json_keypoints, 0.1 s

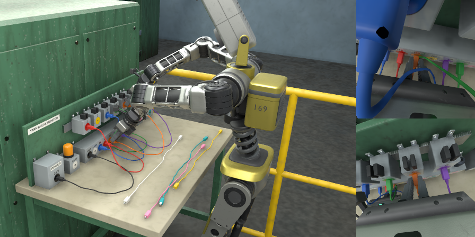R 596 -149 180, 58 1 -81, 2 -100 0, 13. L 594 -17 44, 59 8 -81, 1 -100 -10, 13. Base. Camera -263 1305 809, 35 -85 -38, -91 -40 6
{"right": {"points": [526.4, -150.0, 277.1, 596.2, -132.3, 179.7, 596.7, -164.8, 179.6]}, "left": {"points": [523.6, -27.3, 140.7, 594.1, -33.4, 42.4, 593.7, -1.0, 45.5]}, "base": [0.0, 0.0, 0.000]}

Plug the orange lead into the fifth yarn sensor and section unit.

{"right": {"points": [525.3, -150.2, 277.8, 594.2, -126.3, 179.8, 594.9, -171.8, 179.8]}, "left": {"points": [523.3, -26.4, 140.7, 593.8, -39.9, 41.7, 593.3, 7.4, 46.2]}}
